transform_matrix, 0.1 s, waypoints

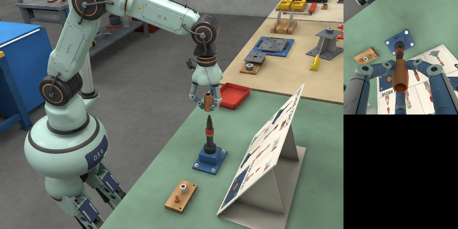R 524 59 238, 1 0 -100, 89 46 0, 20, tips 0 -18 145, 15 10 145, -16 9 145. Base. Camera 802 -795 803, -36 75 -55, 92 38 -9
matrix: -0.462 0.887 0.005 0.524 0.887 0.462 0.000 0.059 -0.003 0.005 -1.000 0.238; gripper: 0.020; thumb: 0.000 -0.018 0.145; index: 0.015 0.010 0.145; middle: -0.016 0.009 0.145
base: 0.000 0.000 0.000

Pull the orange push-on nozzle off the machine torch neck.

matrix: -0.254 0.967 0.001 0.505 0.967 0.254 -0.003 0.094 -0.003 0.000 -1.000 0.213; gripper: 0.006; thumb: 0.000 0.008 0.130; index: -0.016 -0.009 0.120; middle: 0.015 -0.009 0.121
